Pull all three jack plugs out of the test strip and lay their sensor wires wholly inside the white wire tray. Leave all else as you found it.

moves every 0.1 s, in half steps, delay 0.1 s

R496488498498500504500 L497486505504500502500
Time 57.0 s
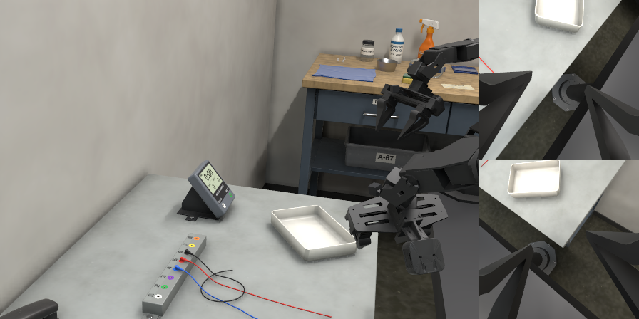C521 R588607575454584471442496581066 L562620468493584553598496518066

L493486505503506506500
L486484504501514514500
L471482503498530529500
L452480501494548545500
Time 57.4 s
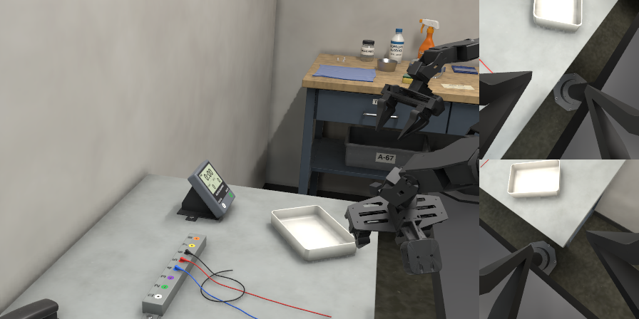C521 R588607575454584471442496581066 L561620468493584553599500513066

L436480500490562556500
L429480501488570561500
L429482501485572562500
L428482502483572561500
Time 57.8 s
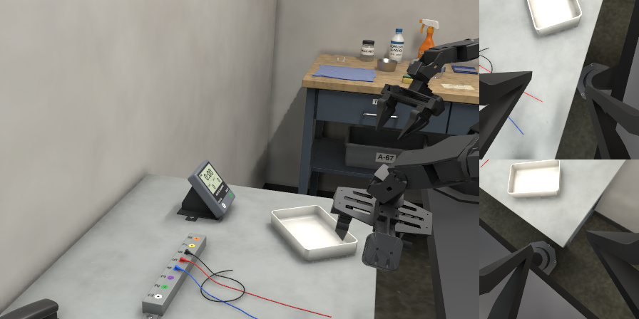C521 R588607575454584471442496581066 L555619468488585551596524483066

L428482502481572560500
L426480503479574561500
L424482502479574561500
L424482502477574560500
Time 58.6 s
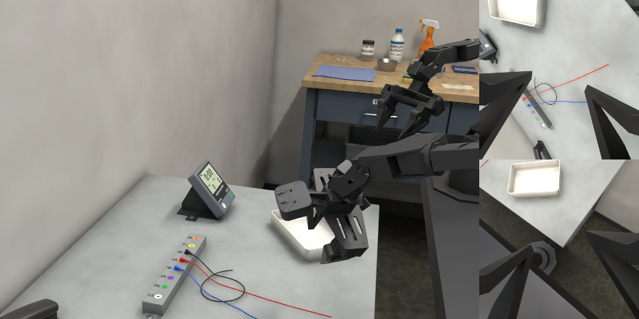C521 R588607575454584471442496581066 L534620466473586543513548413066

L424488502468574555500
L425488501466574555500
L429490501466570550500
L436490500469562545500
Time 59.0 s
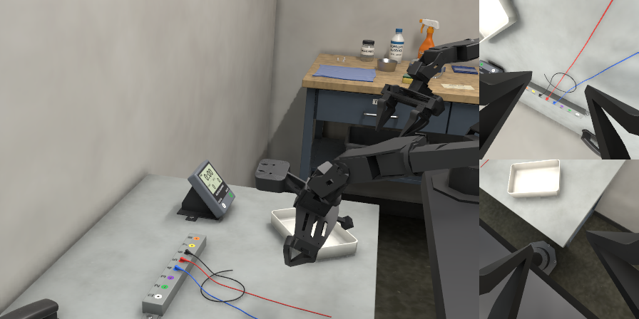C521 R588607575454584471442496581066 L523621466466586539463526411066

L446490503476550537500
L457488504482538529500
L466484504491524520500
L478482504497512514500
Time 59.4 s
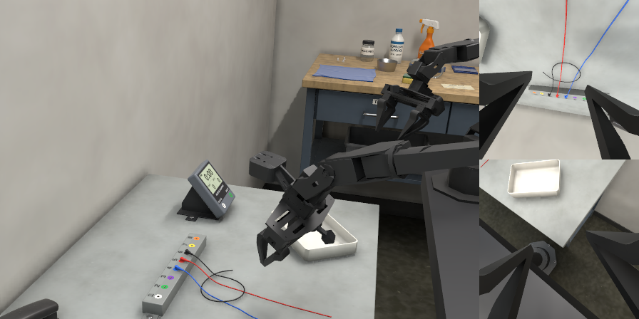C521 R588607575454584471442496581066 L517623465462585536436504423066

hold
L486480504
L488480505503500504497
L483482507503500504500
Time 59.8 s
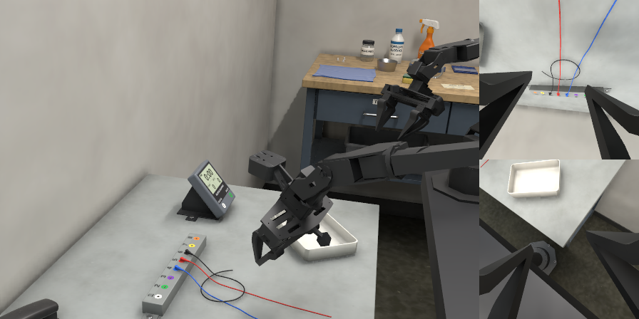C521 R588607575454584471442496581066 L516623465461585535434501425066

L474484511502500505491
L452488517
L428490525501500507489
L402492531501498507500
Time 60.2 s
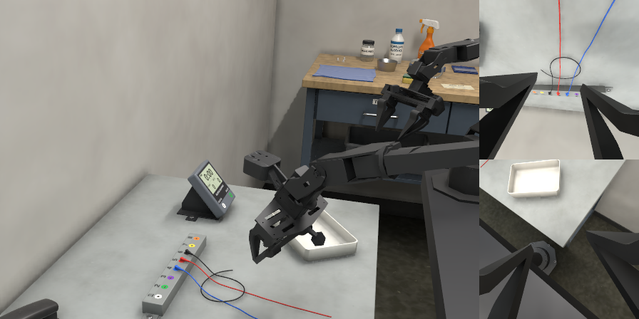C521 R588607575454584471442496581066 L513623467461585535434500425043

L382492534500498509489
L369494537500498509500
L365496541500498509495
L373502543500498509500
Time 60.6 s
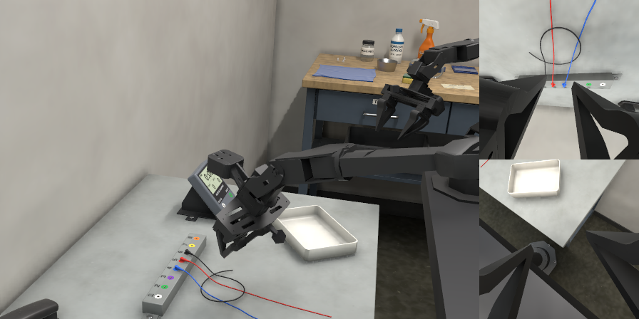C521 R588607575454584471442496581066 L496626472459585533434497425027

L386508543
L411508539501500507500
L436504531
L459494521
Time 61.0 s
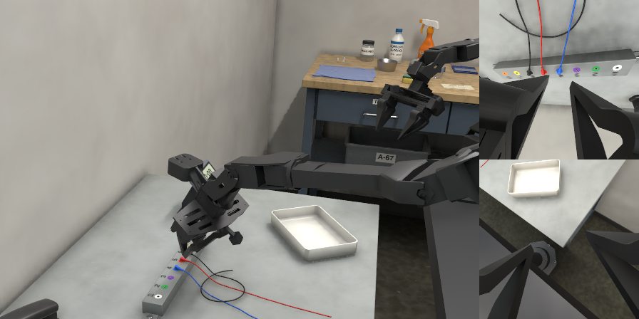C521 R588607575454584471442496581066 L480631478458585531435495424027

L475484514
hold
hold
L488474505
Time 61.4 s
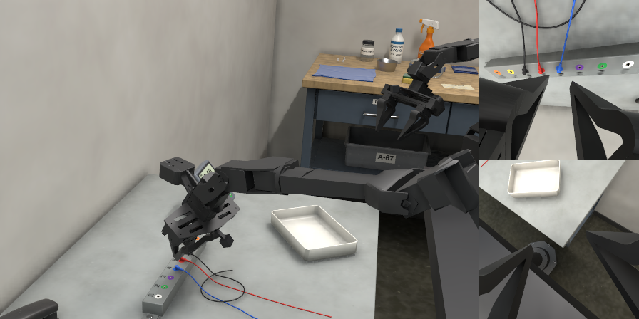C521 R588607575454584471442496581066 L478633479458585531435495424027

L489480508
L489490512
L489502517
L491510520503500506500
L493512521
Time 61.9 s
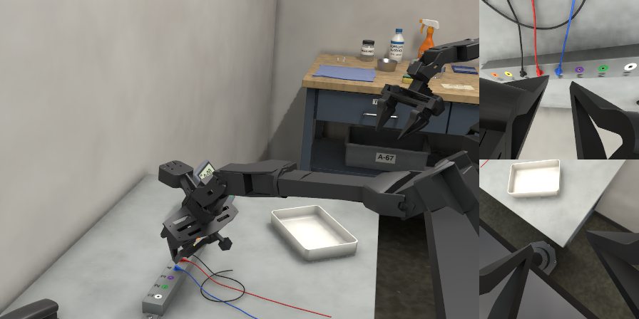C521 R588607575454584471442496581066 L477635480458585531435495424027

L496512520
L498512517
L499510511
L499504506
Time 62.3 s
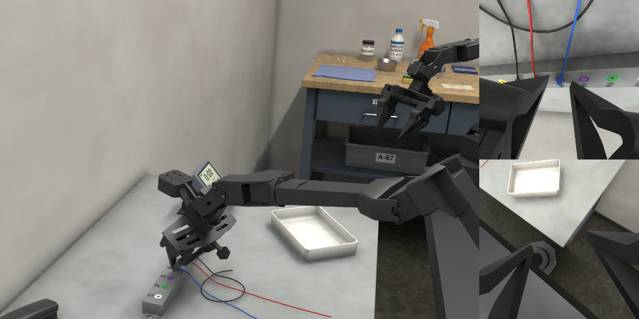C521 R588607575454584471442496581066 L476640481457585531435494424027

L499502506501500503473
hold
hold
hold
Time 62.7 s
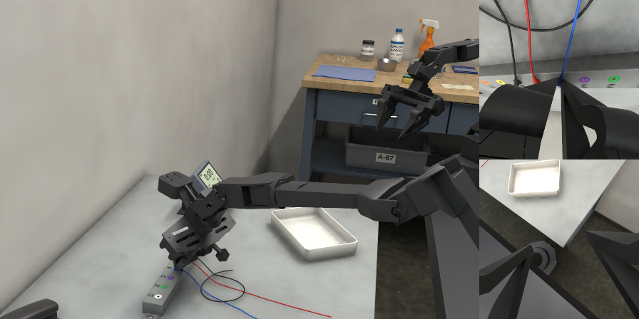C521 R588607575454584471442496581066 L476641482455584531435494424005

hold
hold
L501492507
L497480510
L493464512
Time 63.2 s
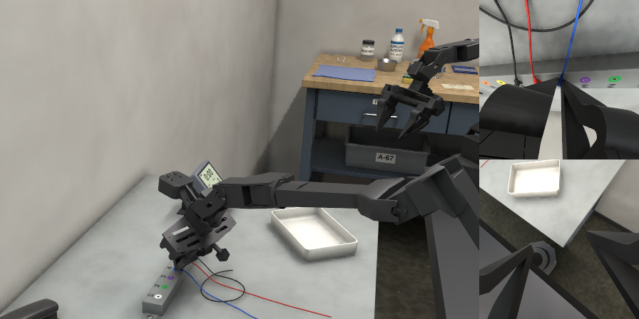C521 R588607575454584471442496581066 L476641482455584531435494424005

L489446517
L486428518
L482410520
L482396520
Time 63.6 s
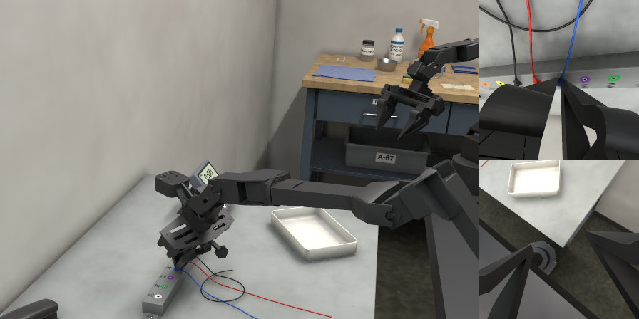C521 R588607575454584471442496581066 L476640482459586528435494424005

L482392520
L486406518
hold
L494438511
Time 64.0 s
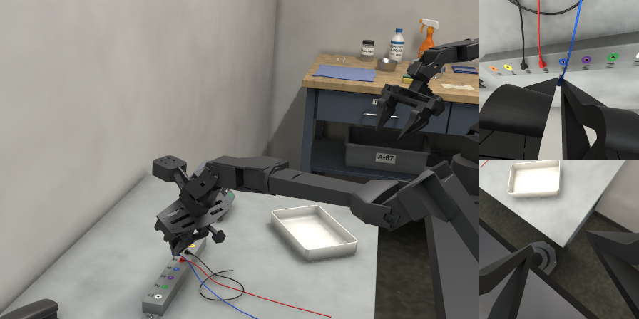C521 R588607575454584471442496581066 L474634483458586529435494424005

hold
L494438511509502509500
L496432512510504510500
L499418515512506511500
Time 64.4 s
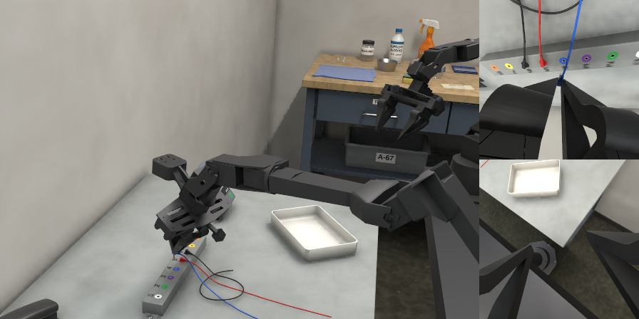C521 R588607575454584471442496581066 L474633483459586529435494424005

L507388522518510517500
L516358529524514519500
L533340540529518522500
L551336552532520521500
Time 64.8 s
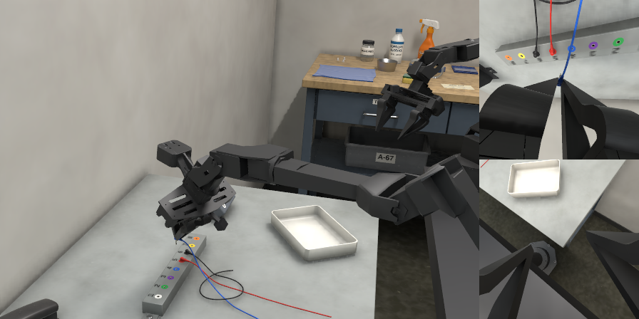C521 R588607575454584471442496581066 L475627485457584534432495427005

L570342569532520521500
L584350581530520521500
L595364589528520520500
L602378593526520519500
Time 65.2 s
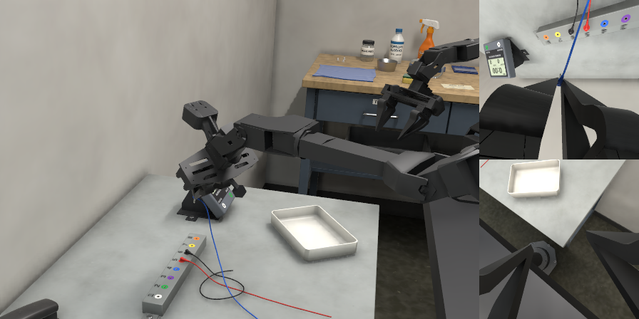C521 R588607575454584471442496581066 L485608495455574550425499434005

L606388595525518518500
L606392595526516516500
L607394593526516516500
L608394590527516517500
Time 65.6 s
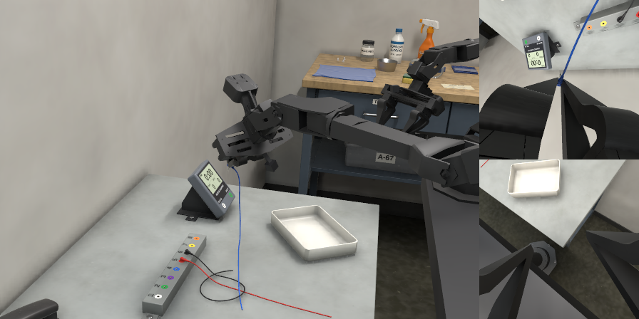C521 R588607575454584471442496581066 L500599510456566561419501441005

L608394587527514517500
L606392586526514516500
L606392586526514516500
L600386585527516517500
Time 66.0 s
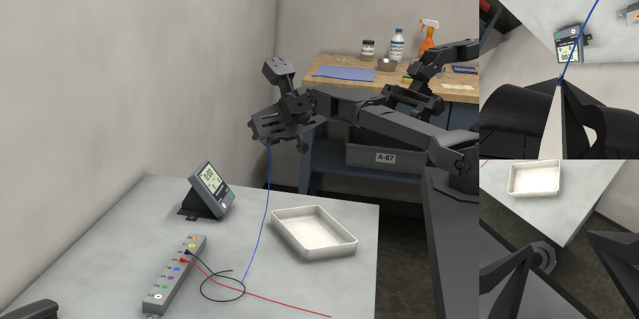C521 R588607575454584471442496581066 L516591524458558570415501448005

L588384577526514516500
L572386564525512513500
L554394547519510510500
L539398532518508509500
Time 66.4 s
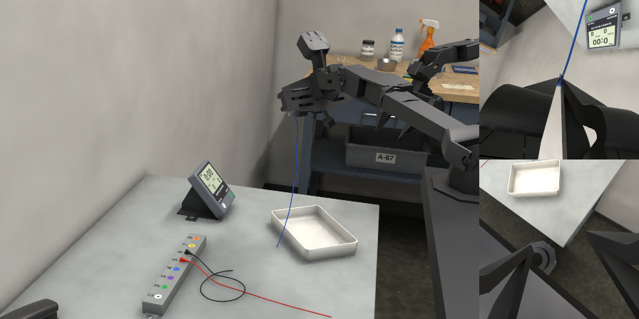C521 R588607575454584471442496581066 L530579536461547579411501455005

L529398522516508508500
L523400517514506508500
L523408512512506507500
L522420510511506506500
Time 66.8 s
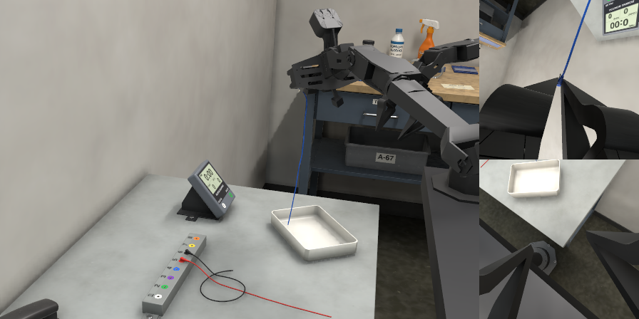C521 R588607575454584471442496581066 L533568540462542582409500458005

L520438506
hold
L510462498507502504500
L508466498
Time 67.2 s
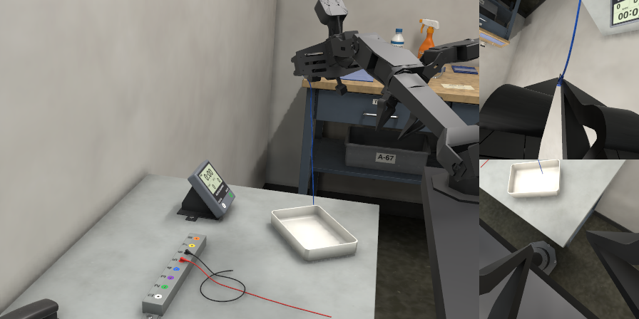C521 R588607575454584471442496581066 L535563542463541584409500460005

hold
hold
hold
hold
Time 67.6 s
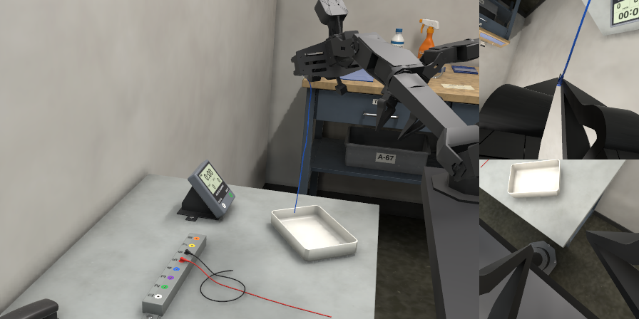C521 R588607575454584471442496581066 L535563542463540584409500460005

hold
hold
hold
L509480500505502503500
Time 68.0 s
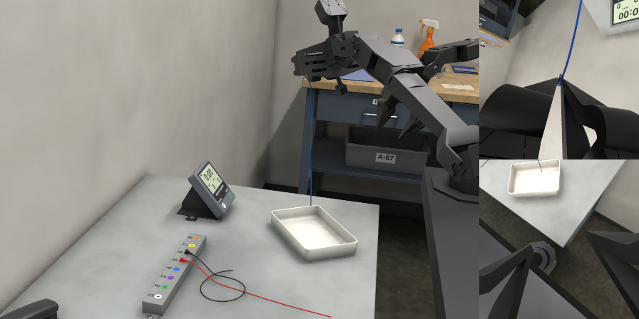C521 R588607575454584471442496581066 L535563542463540584409500460005

L510496503502502501500
L509530505494502499500
L506558501488502496500
L492578485485502494500
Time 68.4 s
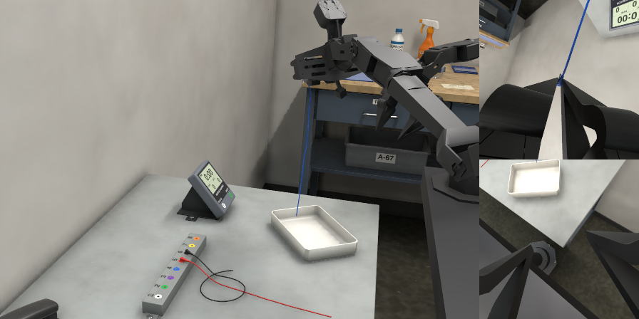C521 R588607575454584471442496581066 L535566542464543583409500460005

L476578460485502494500
L464560428488500496500
L460528401495498497500
L479514391496496498500
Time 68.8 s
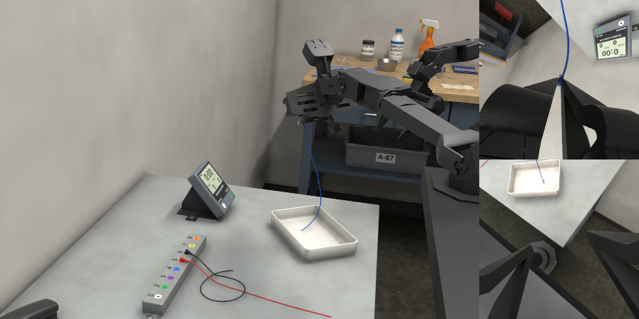C521 R588607575454584471442496581066 L533587538468555577408500461005

L512520397495498497500
L551530421493500496500
L578540447492500498500
L589546482492502498500
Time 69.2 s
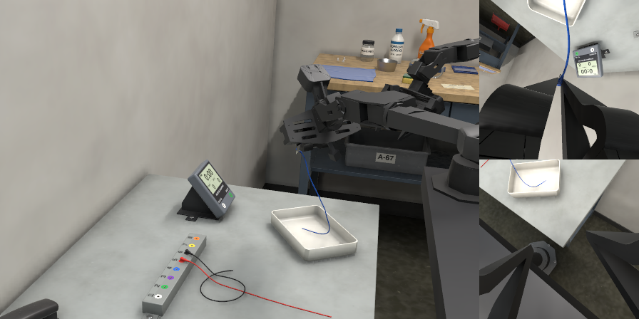C521 R588607575454584471442496581066 L533598522468562572409500460005

L593546518490502497500
L573546550490504497500
L545556572488502496500
L515570587487502495500
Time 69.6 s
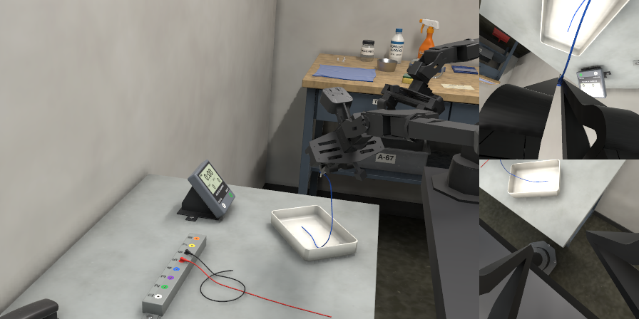C521 R588607575454584471442496581066 L546609525471569567408500460005

L490568590487500495500
L473566585487500495500
L461564577487500495500
L452560565488500493500
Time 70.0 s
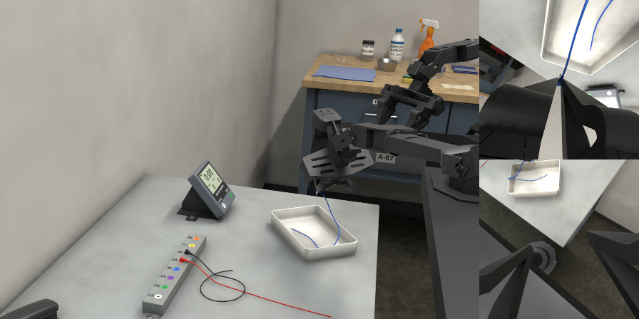C521 R588607575454584471442496581066 L545625537474577559408500460005

L446556550489500494500
L448544529491498495500
L459528512495498497500
L476504507
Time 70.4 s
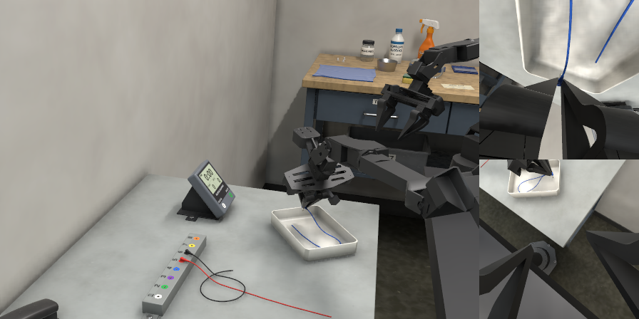C521 R588607575454584471442496581066 L539638544478583551408500460005

L489486508
hold
hold
L495468509507500504522
